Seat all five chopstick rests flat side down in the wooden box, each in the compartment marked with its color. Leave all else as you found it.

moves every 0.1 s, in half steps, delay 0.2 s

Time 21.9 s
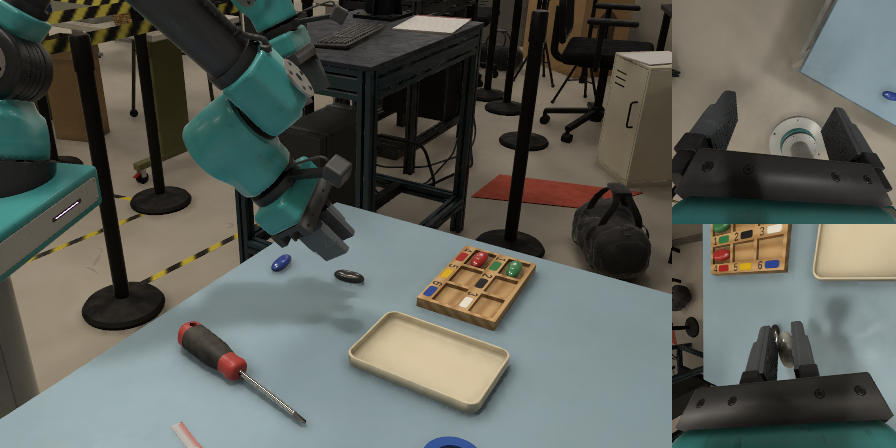C527 R504602435567574511478534408019 L490581528542590489474500403094

R546496501502466490500
R546496501500464491500
R546498501497466492500
R544500500496466494500
R544498500494466493500
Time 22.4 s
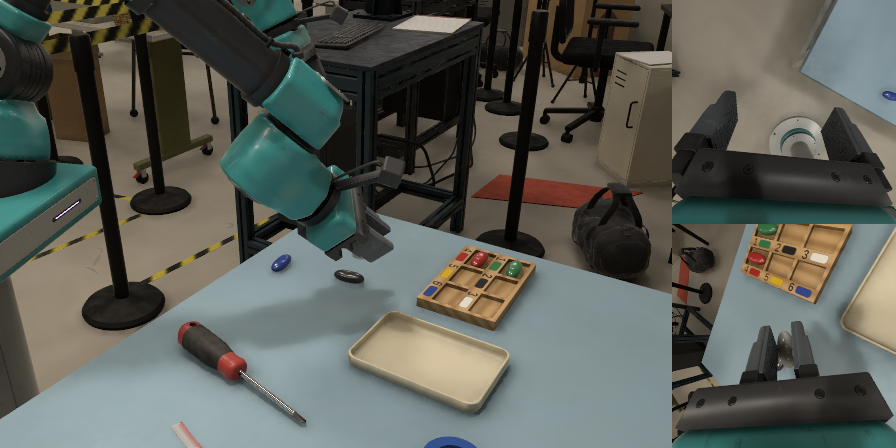C527 R517602435566567535513535407019 L490581528542590489474500403094

R542500499492466492500
R544500500492466494500
R544500500489466495500
R542502499486466496500
R543502497484468497500
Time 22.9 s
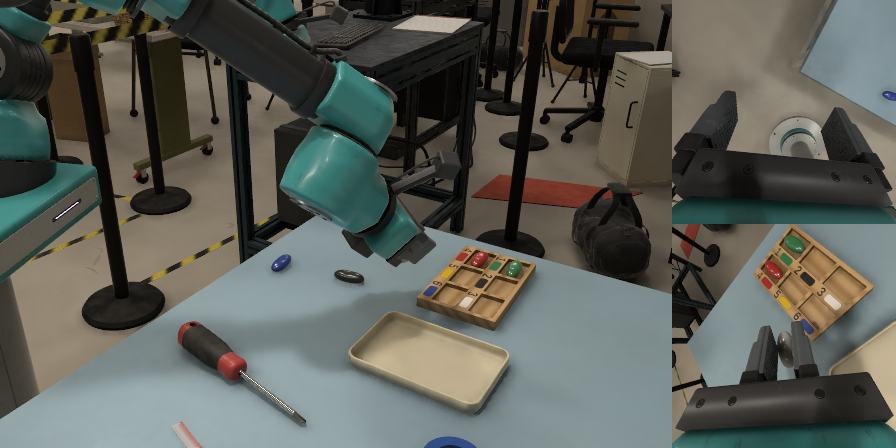C527 R529602435555567551545528415019 L490581528542590489474500403094

R543502497483470499500
R543504497481470498500
R544508495478472499500
R544512495476474500500
R541518496475476502500
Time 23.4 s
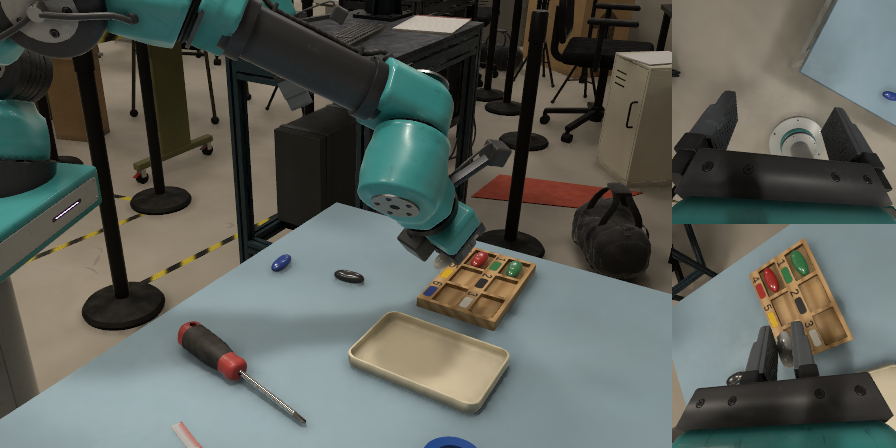C527 R541603434539575553570514430019 L490581528542590489474500403094

R539526496472476503500
R528530495474482504500
R519532497478486505500
R508528497484490506500
R503522499489494504500
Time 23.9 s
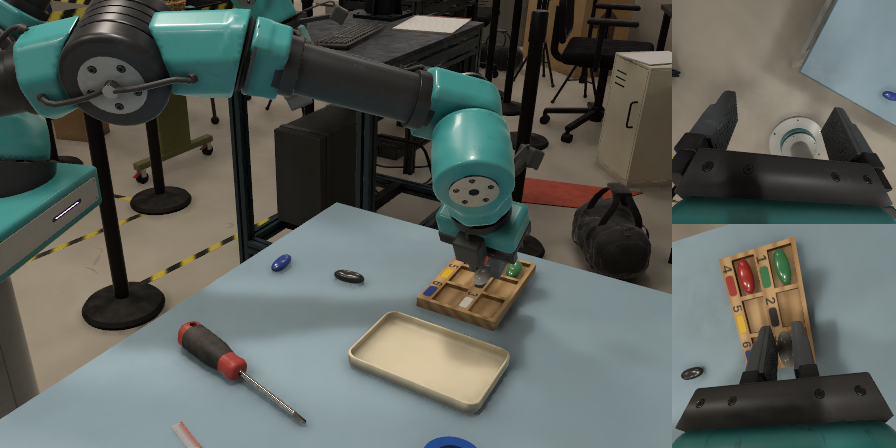C527 R550609432526588541583501444019 L490581528542590489474500403094

R500510500
hold
R500500500
hold
R500502500
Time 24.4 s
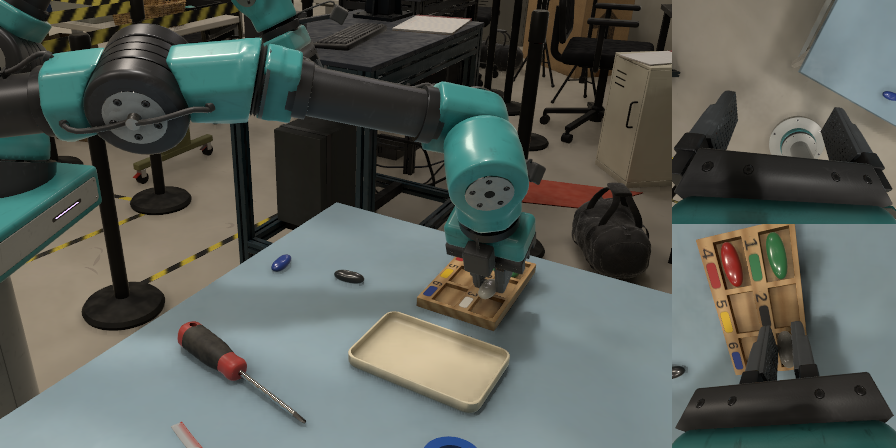C527 R551612432522591536585500447019 L490581528542590489474500403094

R499506493500502500500
R499512488500504500500
R499514488
R499516493500502500500
R500514496
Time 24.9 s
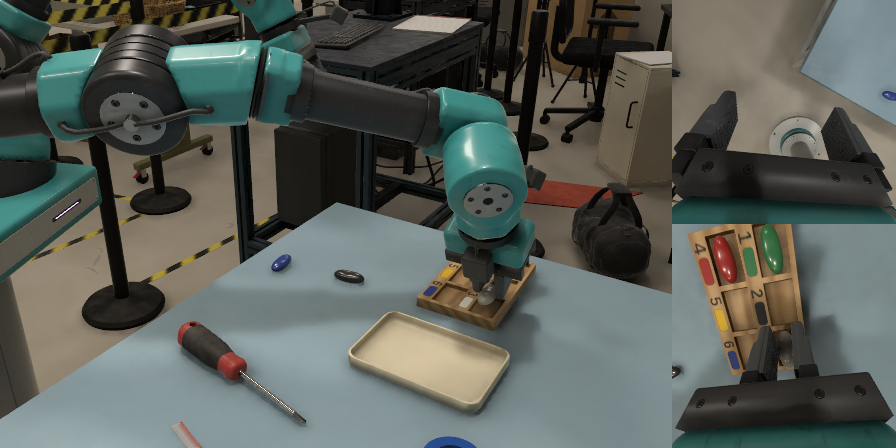C527 R551615430523591536584500446019 L490581528542590489474500403094

R501510498
R500504500
hold
R500500500
hold
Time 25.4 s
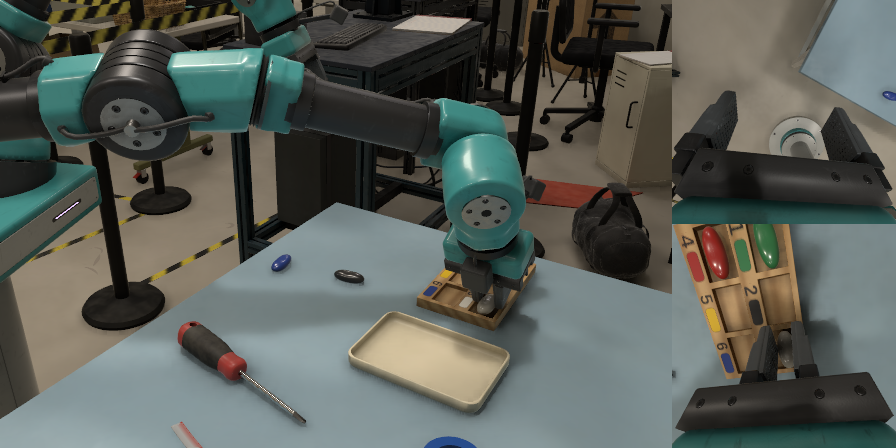C527 R551617430523591535584500445019 L490581528542590489474500403094

R500500500500500500510
R500500500500500500504
hold
hold
hold
hold
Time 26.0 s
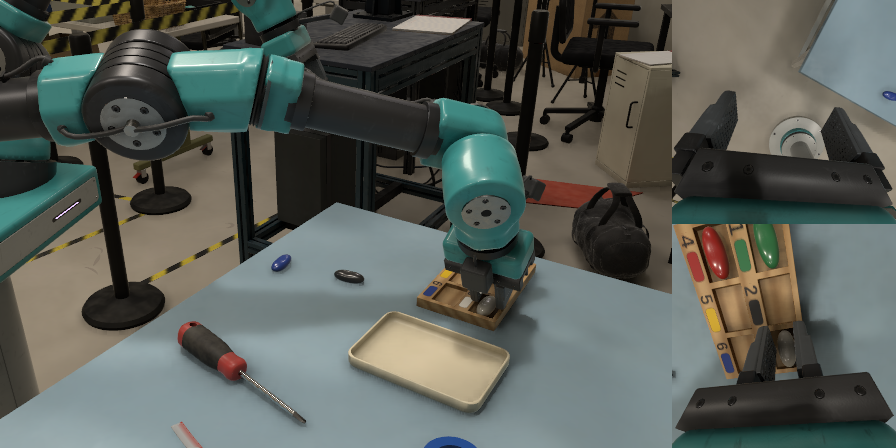C527 R551617430523591535584500445023 L490581528542590489474500403094

R495478502
R487460505500498500515
R469460515
R450474524500496500500
R437478529
R426488533499496502500
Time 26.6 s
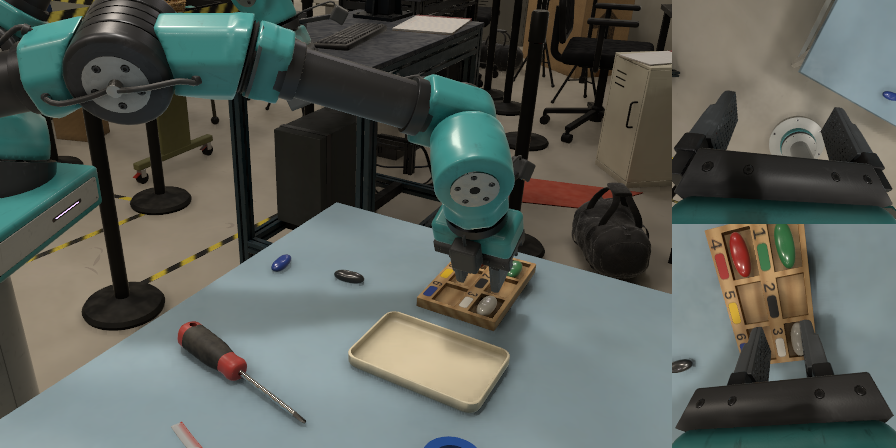C527 R544610433523591536585500447038 L490581528542590489474500403094

R416494537499494502500
R412498540
R411500542500496500500
R411500542499494502500
R412498540499494502500
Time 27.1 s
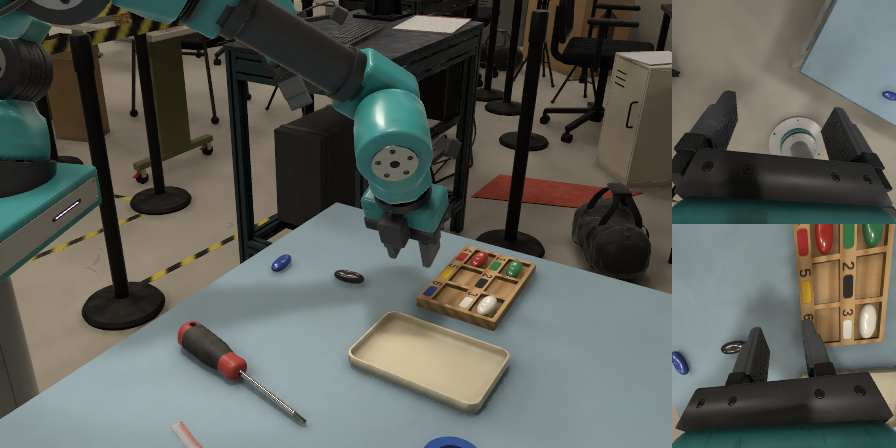C527 R521608443522591536587499450038 L490581528542590488474500403094

R412500540499494502500
R412500540
R412502540502496501500
R415504539500494500500
R423508536499494502500
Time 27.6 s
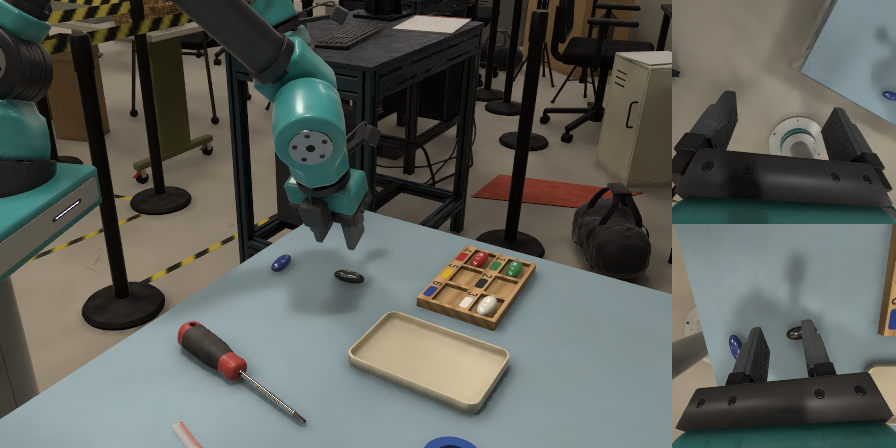C527 R497608455520591537589500454038 L490581528542590489474500403094

R439514528
R462520516
R483518508500498500500
R494510504
hold
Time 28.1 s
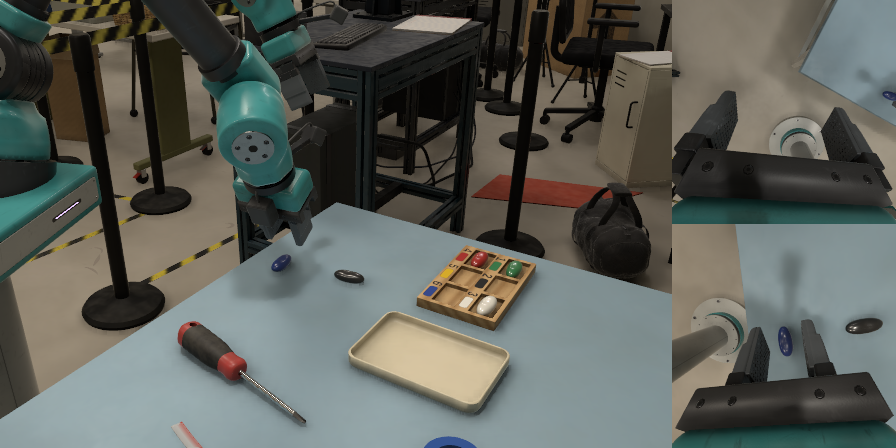C527 R483612461518591537590500457038 L490581528542590489474500403094

hold
R501514498500502500500
R499526497500504500500
R499530497
R499524497500502500500
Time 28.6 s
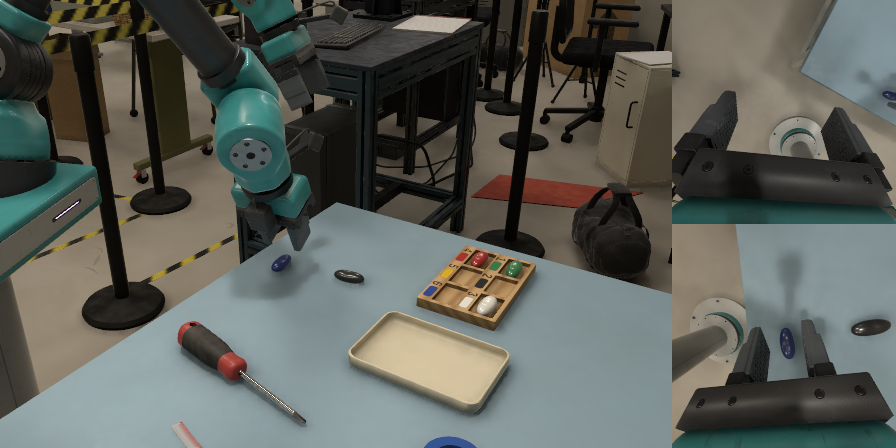C527 R483615461518591537590500456038 L490581528542590489474500403094

R499518497
R499512497
hold
R500502500
R500500500500500500478
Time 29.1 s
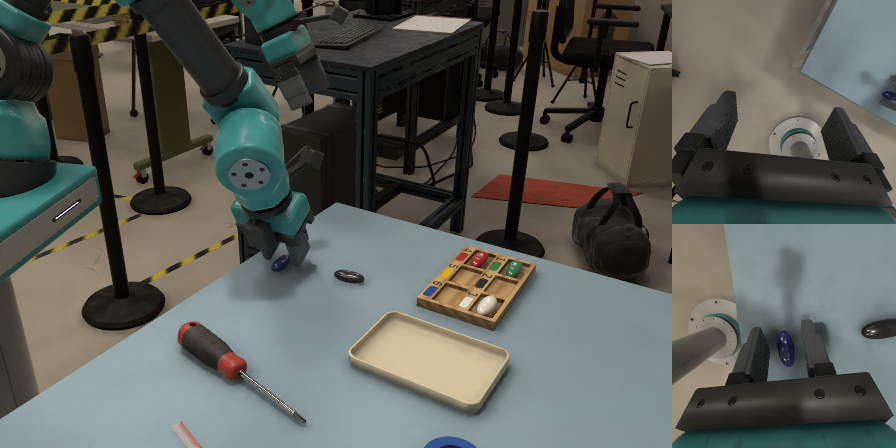C527 R483620461519591537589500455038 L490581528542590489474500403094

hold
hold
hold
hold
hold
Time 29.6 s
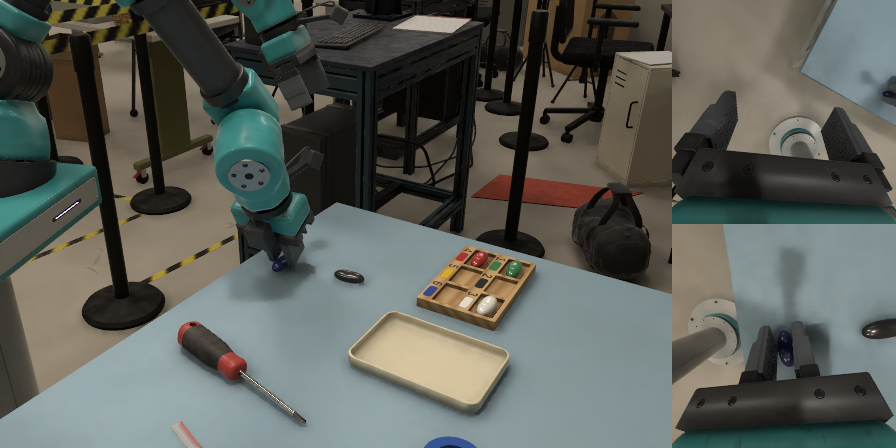C527 R483620461519591537589500455019 L490581528542590489474500403094

R500500500500500500495
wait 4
R502478501
R508454497500502500500
R535448485500504500500
R564456474500504500500
R583472467500504500500
R587488466500504500500
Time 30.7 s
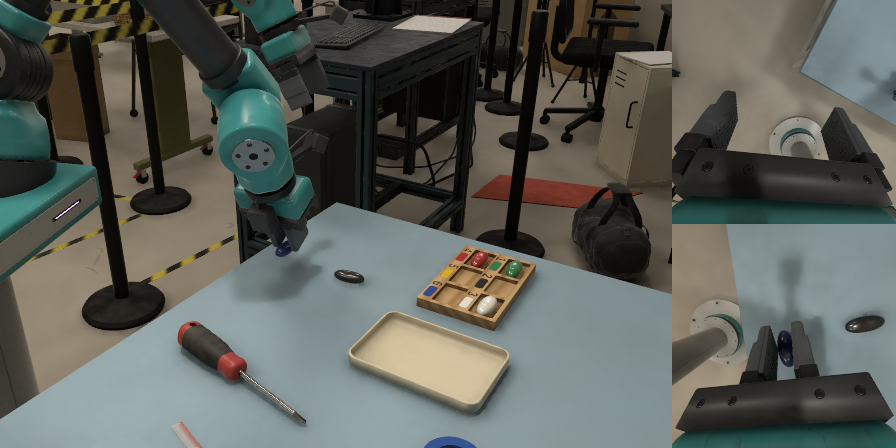C527 R488611458519591536588500453019 L490581528542590489474500403094

R590496465500504500500
R589500463500504500500
R589502463501504498500
R591502462501506498500
R591500464
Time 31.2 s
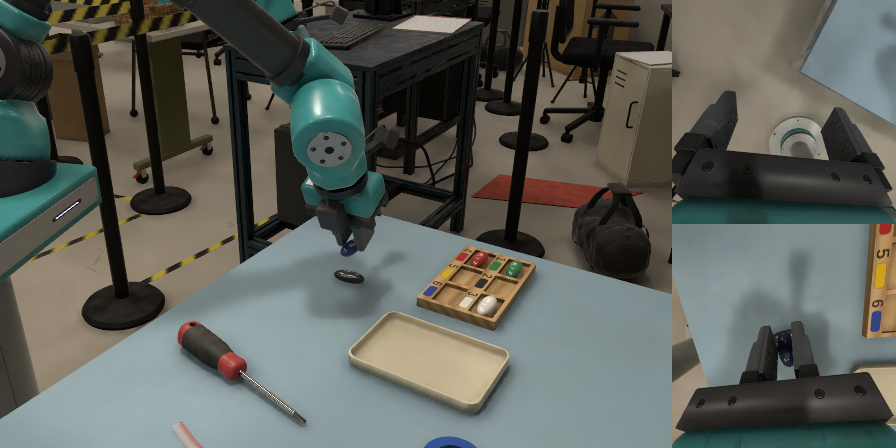C527 R512608448520591536587500450019 L490581528542590489474500403094

R588502465498504499500
R580508468498504499500
R568514475501504498500
R545520483
R522520490500502500500
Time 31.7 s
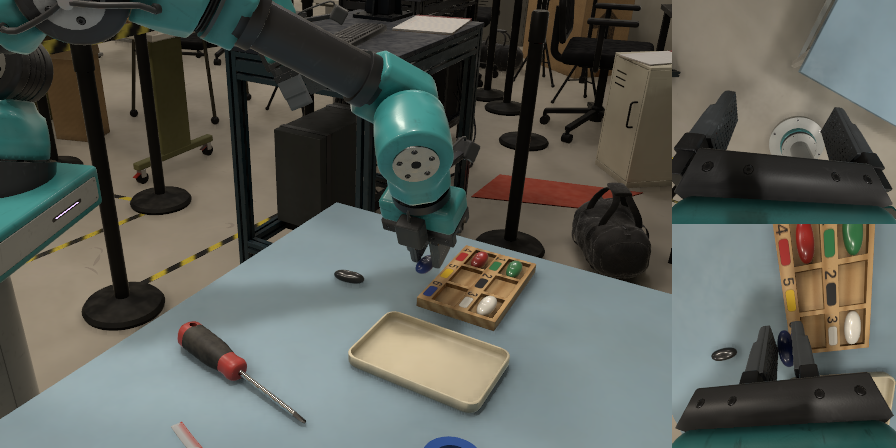C527 R536609439521591535585500447019 L490581528542590489474500403094

R508512497
hold
hold
hold
R500508500
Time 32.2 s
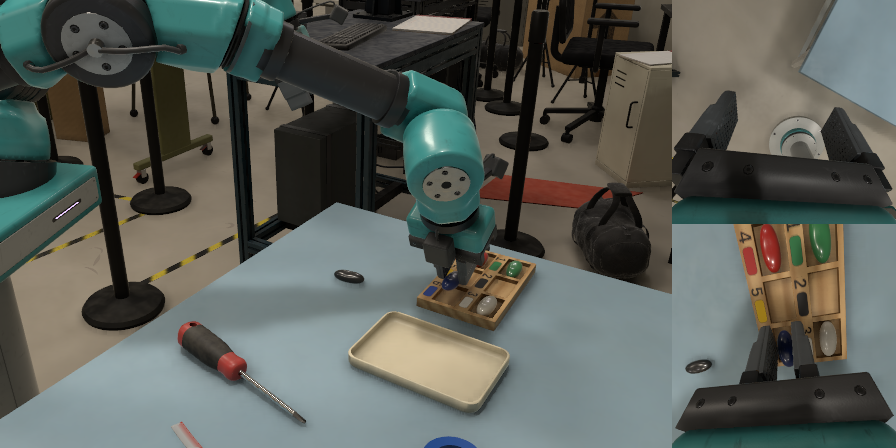C527 R540612437522591535584500446019 L490581528542590489474500403094

R501516498500502500500
R499518497
R499514497
R499512497
R498508499
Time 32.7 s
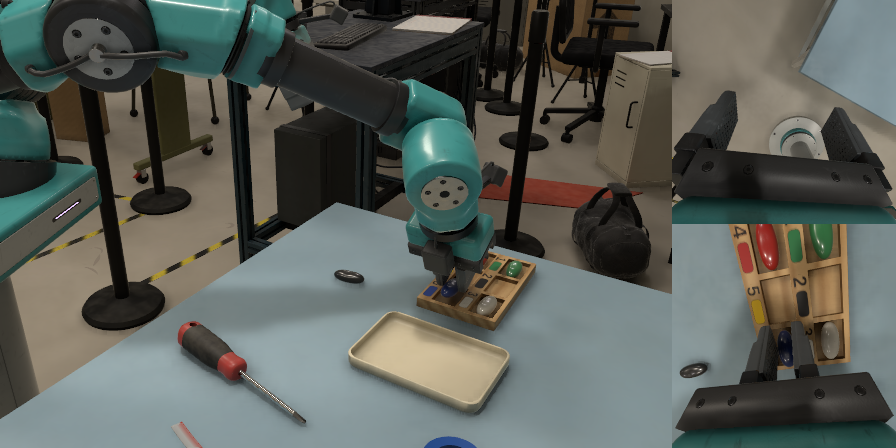C527 R540616436522591535584500445019 L490581528542590489474500403094

R500504500
hold
hold
hold
R500500500500500500510
R500500500500500500504
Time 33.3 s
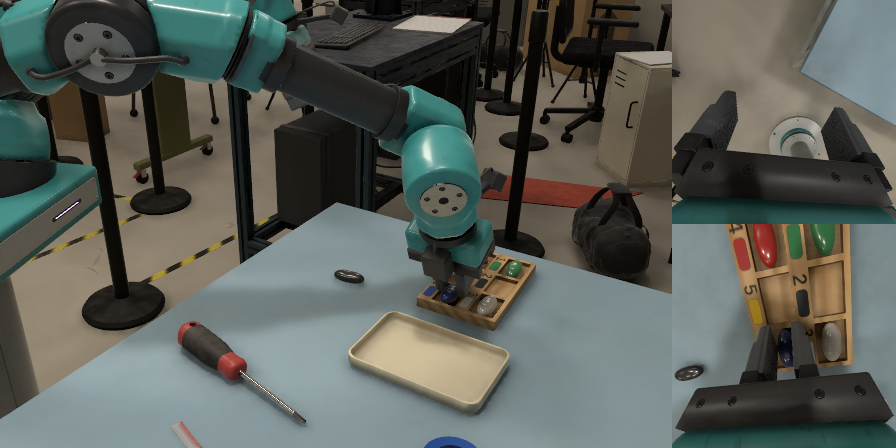C527 R540617436522591535584500445019 L490581528542590489474500403094

hold
hold
hold
hold
R500484500503504497500
R500468500507508494515
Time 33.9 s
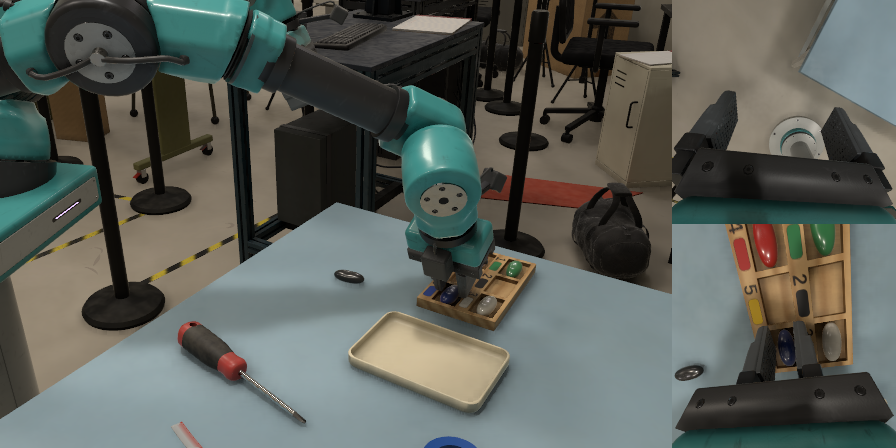C527 R540617436522591535584500445023 L490581528542590489474500403094

R499462502514514489500
R498464505520520485500
R490464507522524486500
R485468509522526486500
R478472510521528487500
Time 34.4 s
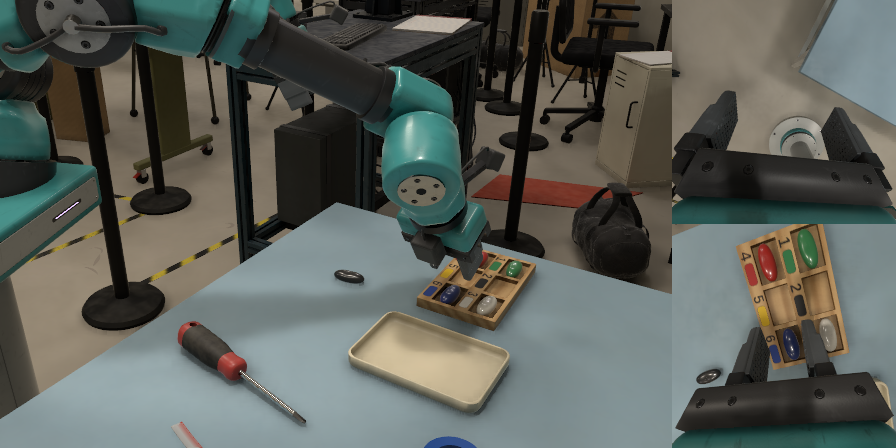C527 R539608437538583542574500433038 L490581528542590489474500403094

R473478512520530489500
R470484513518530493500
R468488512516532494500
R466492513513534495500
R466494511511534496500
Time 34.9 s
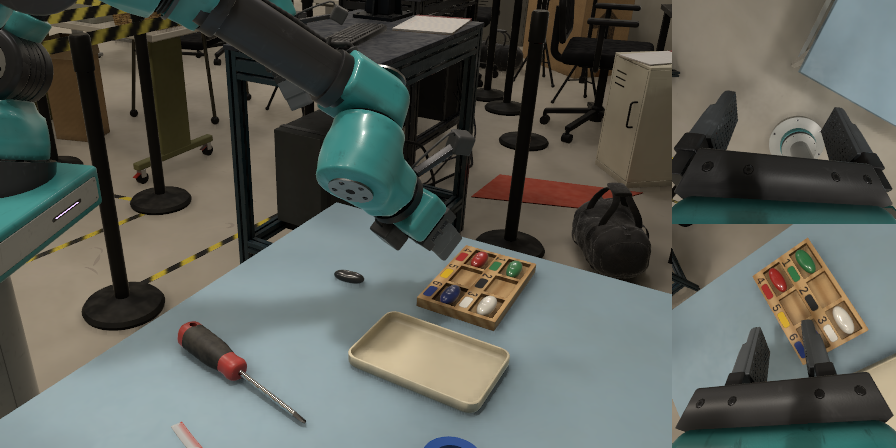C527 R532602440558570542552507415038 L490581528542590489474500403094

R466498511508536497500
R465498511504536500500
R469500510502530501500
R474502508500526500500
R474504508499526502500
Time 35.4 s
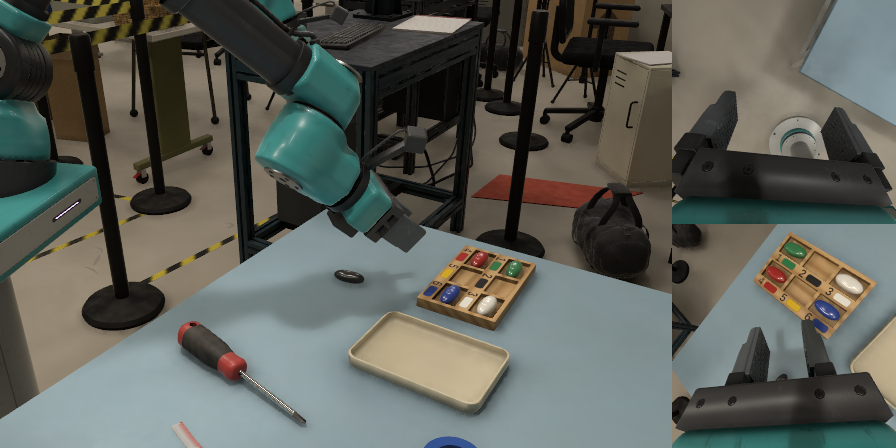C527 R523601443571566525522512403038 L490581528542590489474500403094

R468504508498530504500
R464508506498534505500
R464512508495534506500
R465516509492536508500
R469520506492536508500
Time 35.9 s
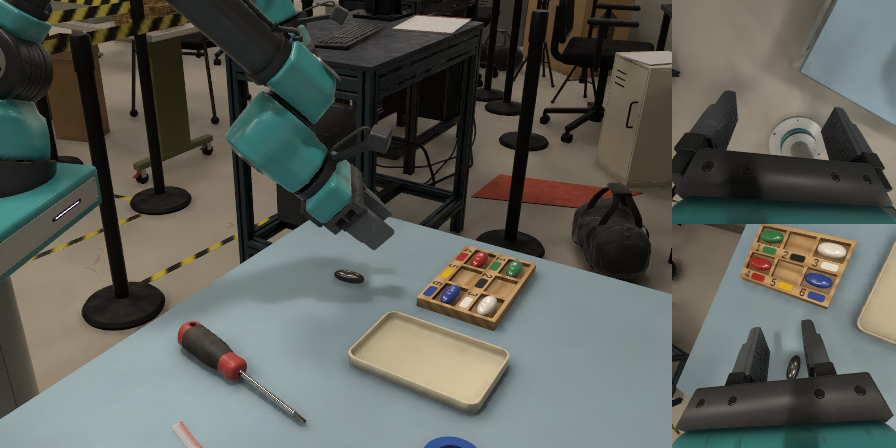C527 R514603446573569502492510401038 L490581528542590489474500403094

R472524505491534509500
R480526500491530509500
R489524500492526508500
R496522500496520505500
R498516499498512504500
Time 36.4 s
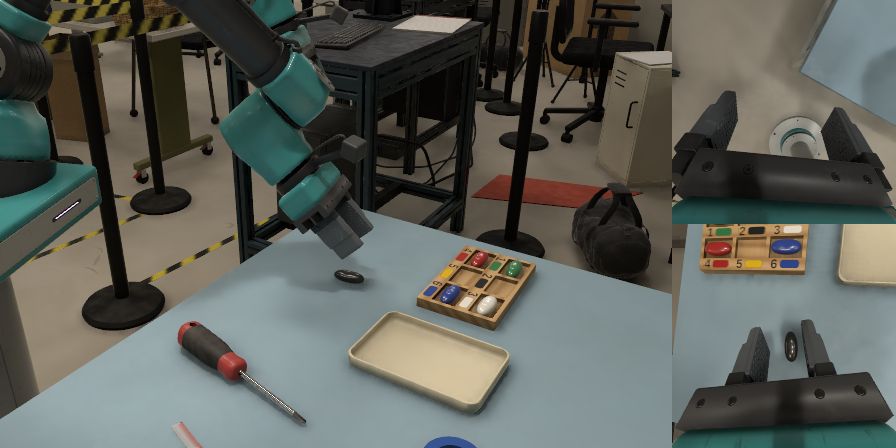C527 R508609447563573475462501407038 L490581528542590489474500403094

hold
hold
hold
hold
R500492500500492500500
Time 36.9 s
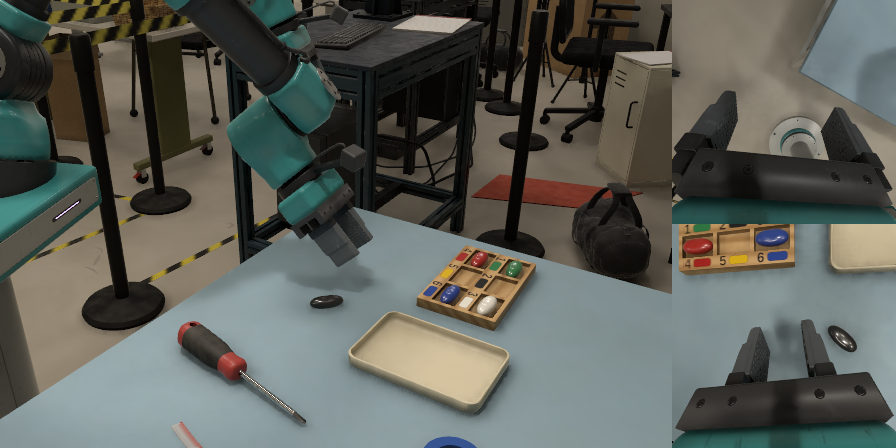C527 R507611446561574471457500410038 L490581528542590489474500403094

R501484498500484500500
R497482488500476500500
R490484478500470500500
R488488473500466500500
R487496470500466500500
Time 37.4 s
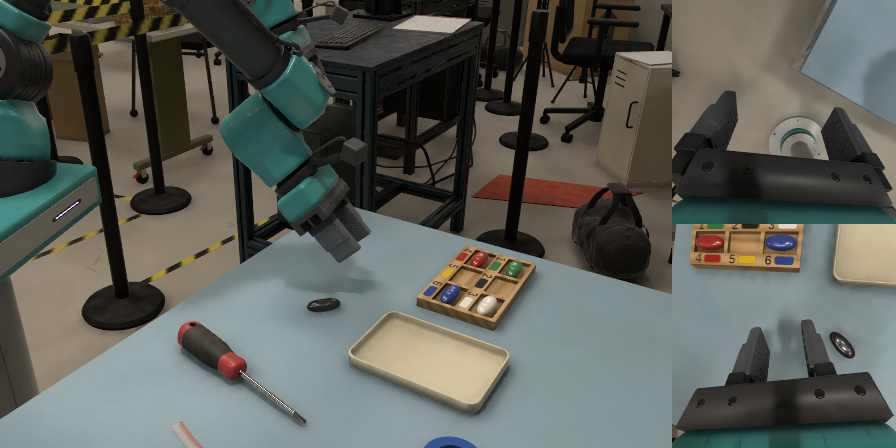C527 R506607444565574482473500404038 L490581528542590489474500403094

R487500470500466500500
R487500470500466500500
R485504469500466500500
R486510472502468501500
R489514480499472502500
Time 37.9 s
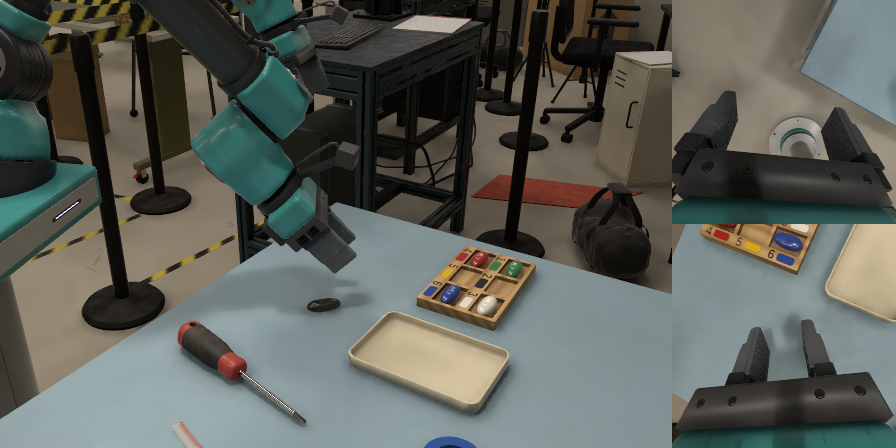C527 R503607436567574504506500400038 L490581528542590489474500403094

R492516488499480502500
R495514496500488500500
R499512497501494498500
R500508500
R500502500500500500500
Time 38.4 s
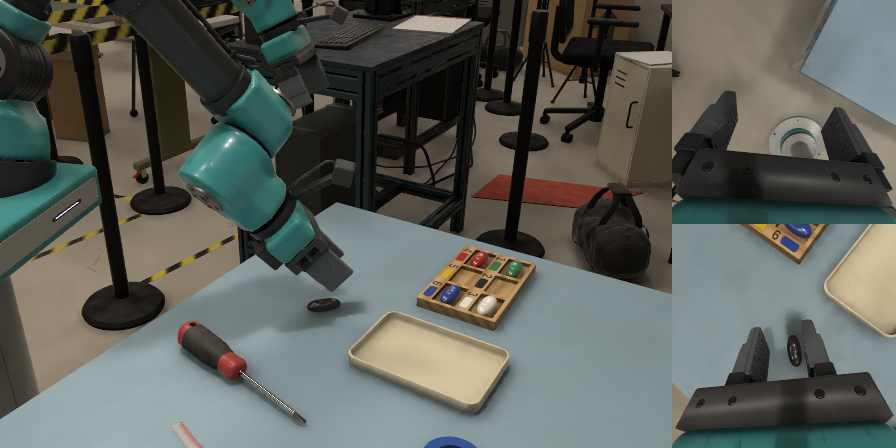C527 R501611433565574516523500403038 L490581528542590489474500403094

hold
hold
R498512495
R496524489
R496528489
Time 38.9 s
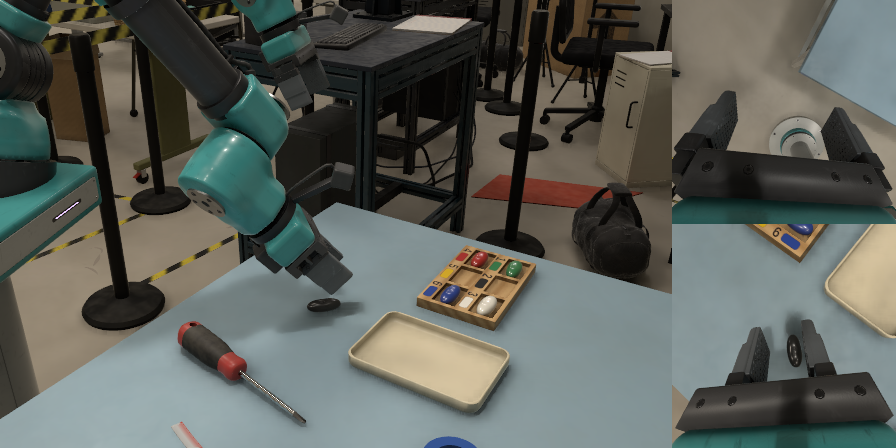C527 R501612432565574516523500403038 L490581528542590489474500403094

R497526492500502500500
R497520497
R498512499
R500506500
hold
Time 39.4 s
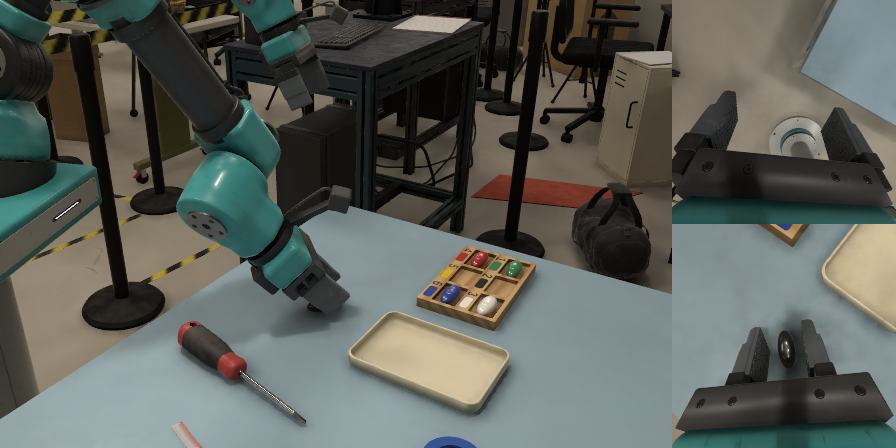C527 R500618430565574515522500403038 L490581528542590489474500403094

hold
R500500500500500500478
hold
hold
hold
hold
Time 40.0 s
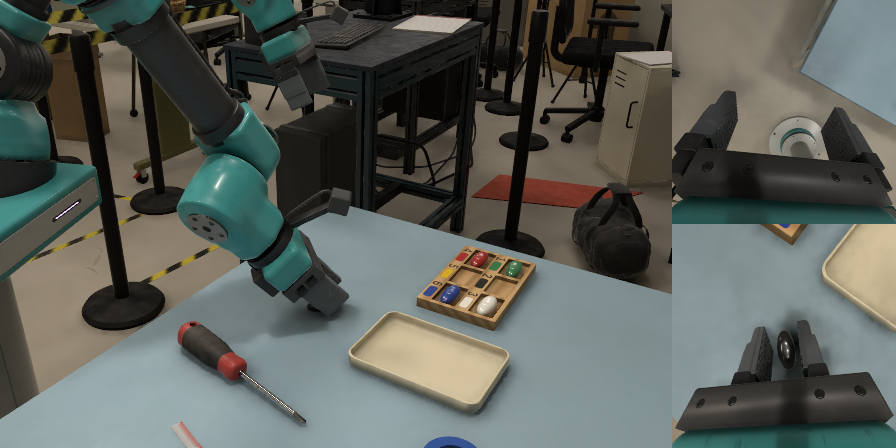C527 R500619430565574515522500403021 L490581528542590489474500403094

hold
R499500502500500500495
hold
R500500500
hold
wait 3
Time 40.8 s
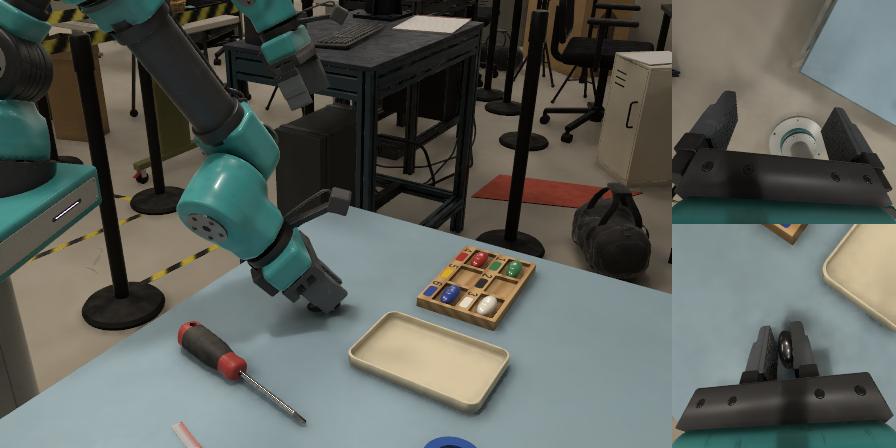C527 R500619431565574515522500403019 L490581528542590489474500403094

R500476500500494500500
R505450502501488503500
R525432507503480503500
R552430512505472504500
R575450514505468504500
R593472517505468504500
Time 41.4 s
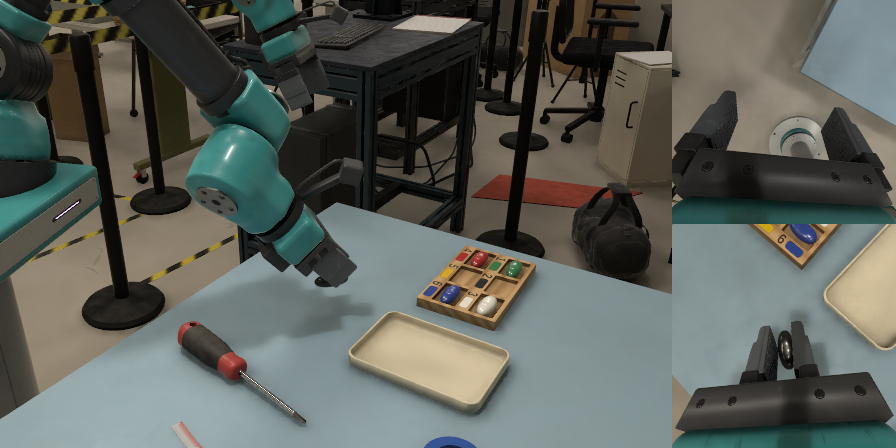C527 R505606432561575526537503407019 L490581528542590489474500403094

R600490520505468504500
R601496519503468503500
R597500517503470499500
R597500517502470496500
R589504516500472496500
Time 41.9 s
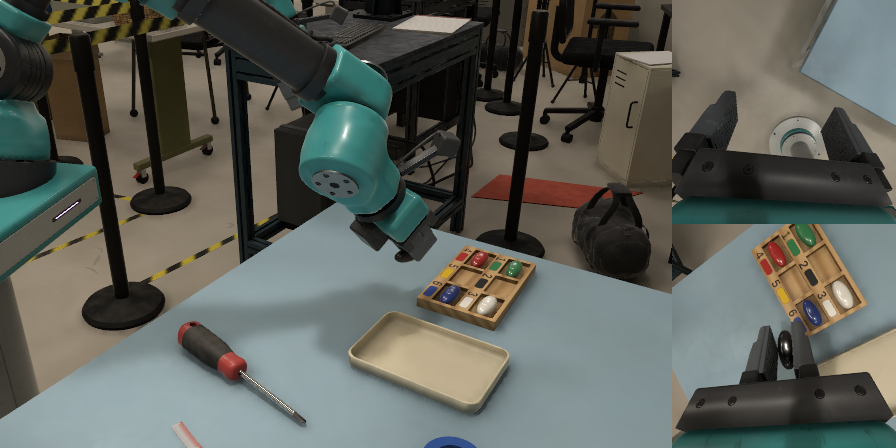C527 R532602436547576545563507422019 L490581528542590489474500403094

R581506514499474493500
R573512513500478491500
R561524510500480491500
R550534507499482493500
R531536505498488495500
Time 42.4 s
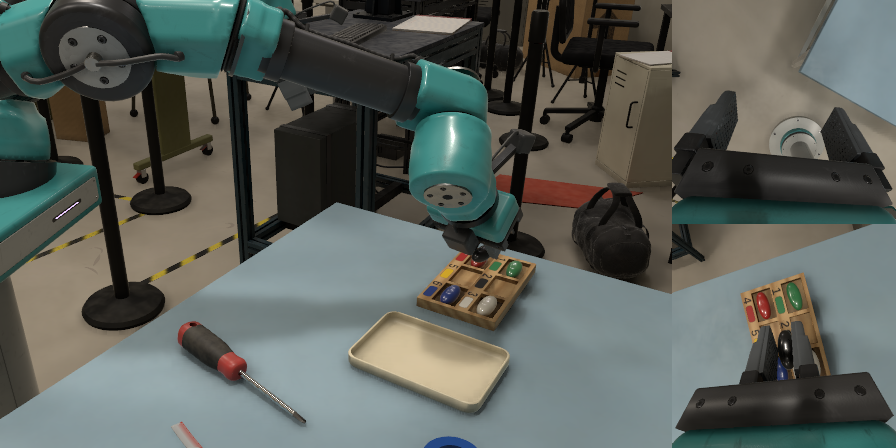C527 R553605440539574554580502440019 L490581528542590489474500403094

R514532504499492497500
R504516500
hold
R500500500
hold
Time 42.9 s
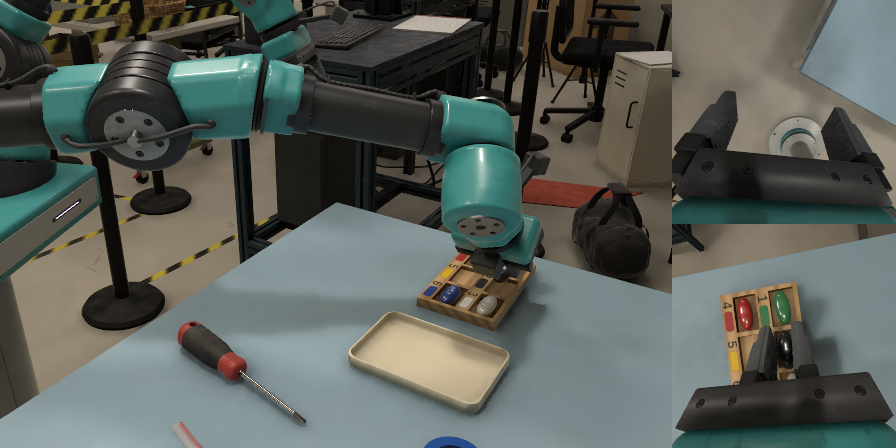C527 R558611440537574556584500446019 L490581528542590489474500403094

hold
R500506500
R500514500500498500500
R500518500
R499516502
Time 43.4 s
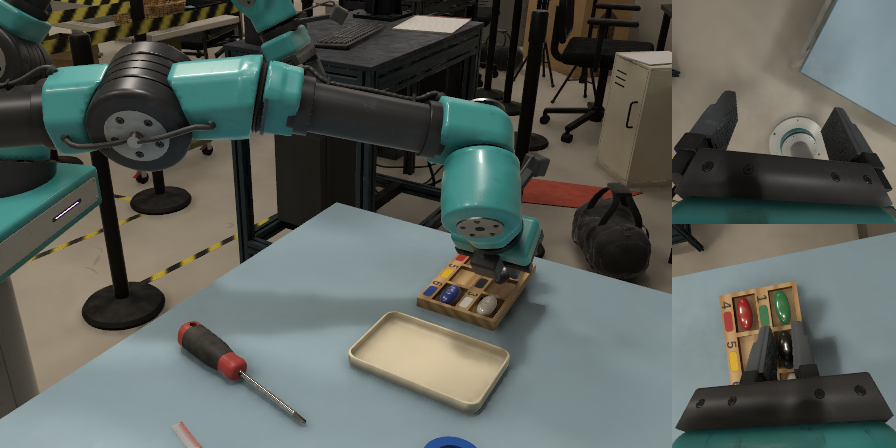C527 R557613440536574556584500446019 L490581528542590489474500403094

R500510500
R500508500
R500504500
hold
hold
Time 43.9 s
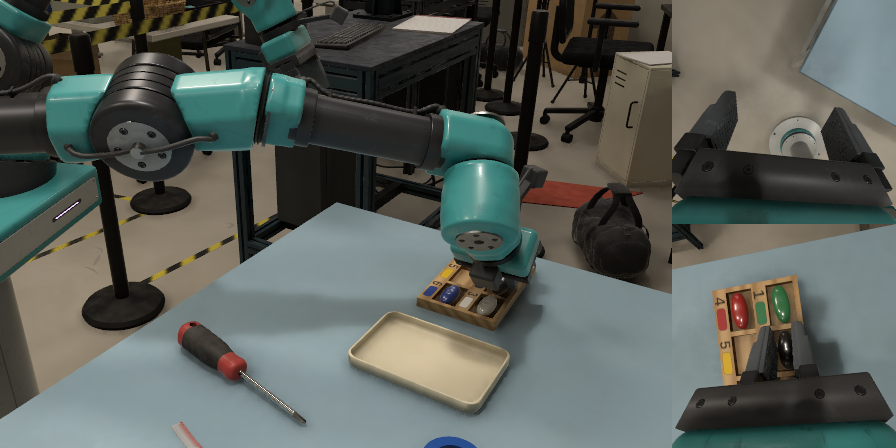C527 R557616441536574557584500446019 L490581528542590489474500403094

R500500500500500500510
R500500500500500500504
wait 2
R500498500
R500478500
R500454500500500500540
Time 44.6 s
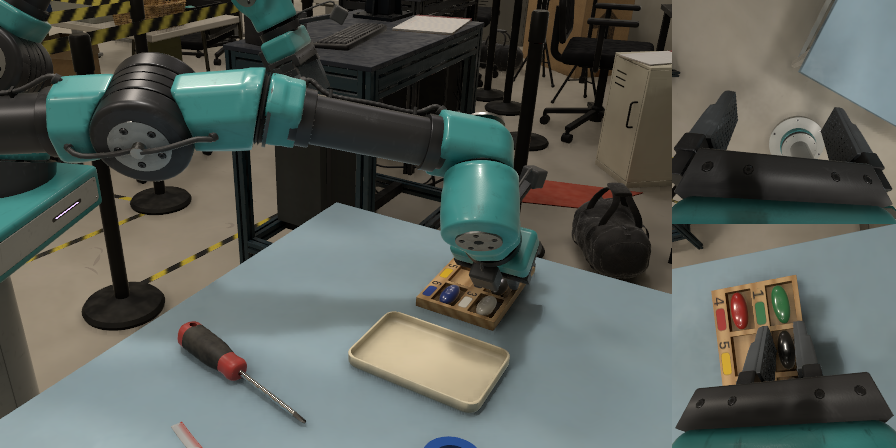C527 R557616441536574557584500446023 L490581528542590489474500403094

R497426501500500500540
R497410503500500500540
R498408504500500500540
R498418505500500500540
R498440505500500500540
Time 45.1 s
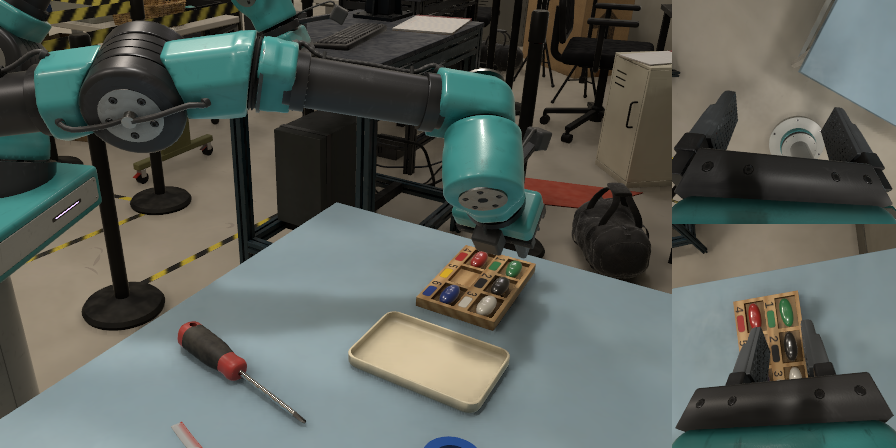C527 R557598441536574557584500446046 L490581528542590489474500403094

R497460501500500500535
R498482499
R500492500
hold
hold
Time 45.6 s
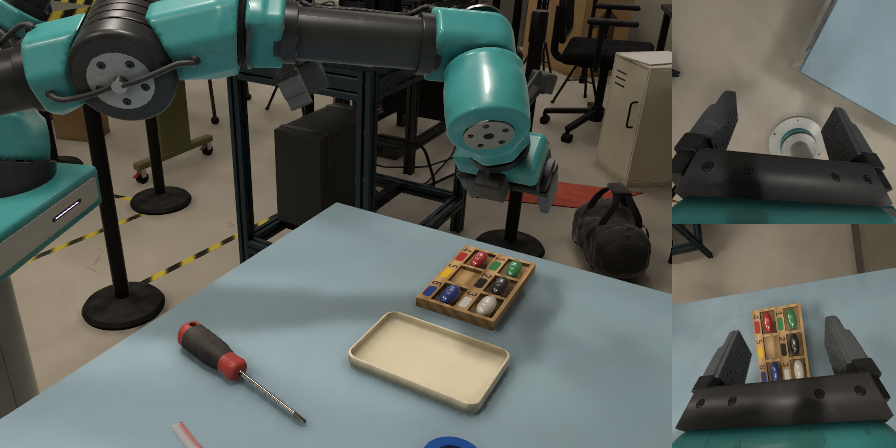C527 R556586442536574557584500446091 L490581528542590489474500403094

hold
hold
hold
hold
hold
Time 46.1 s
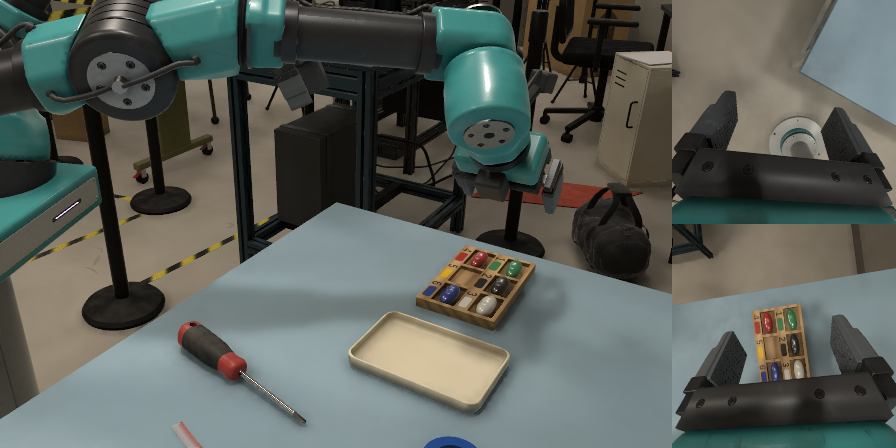C527 R556586442536574557584500446094 L490581528542590489474500403094

hold
hold
hold
hold
hold
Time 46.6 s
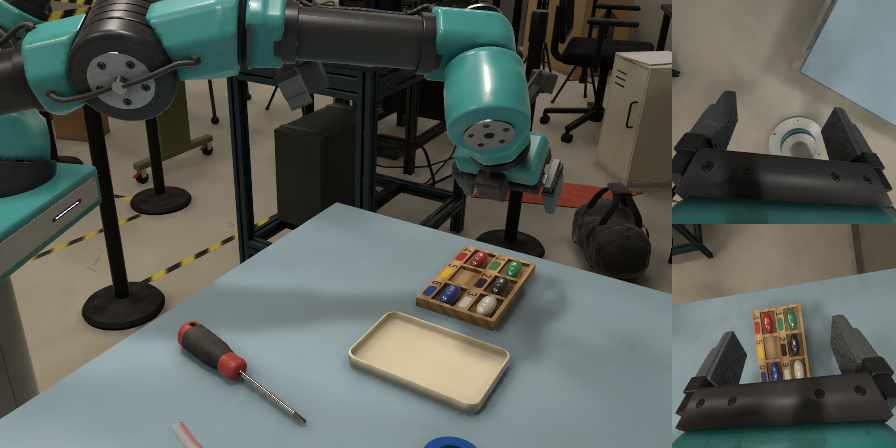C527 R556586442536574557584500446094 L490581528542590489474500403094

done
